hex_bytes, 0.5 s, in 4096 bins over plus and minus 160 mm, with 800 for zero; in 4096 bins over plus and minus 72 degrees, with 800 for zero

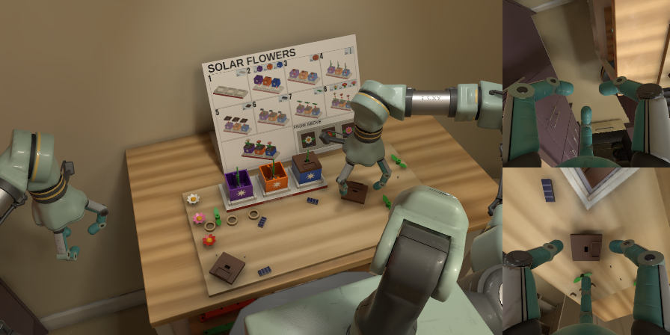R 235 779 689, 0 100 0, 76 0 65, 79, tips 0 -47 146, 41 24 146, -41 24 147. L -365 700 476, 0 100 0, 82 0 57, 42, tips 0 29 133, 25 -14 133, -25 -14 133. Base. Camera 847, -2 73 69, 100 3 0

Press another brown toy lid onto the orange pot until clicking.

8117FC9EE8007FF807724800800800800800800800800800800800800800800800B49800800800800800800800800800800800800
